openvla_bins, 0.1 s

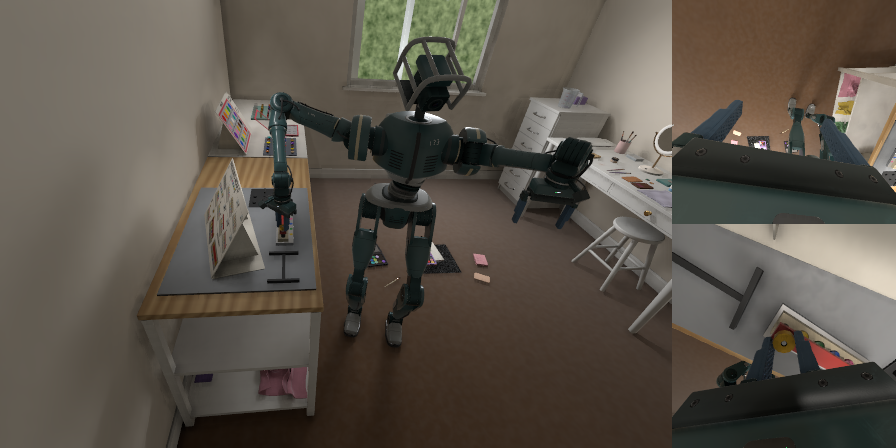R -215 8 1353, -7 81 58, -79 -40 46, 29. L 568 -9 944, -7 81 59, -99 -14 7, 110. Base. Camera 906, 7 -81 -59

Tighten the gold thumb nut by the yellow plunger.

128 128 128 124 161 152 0 128 128 128 128 128 128 255 128 128 128
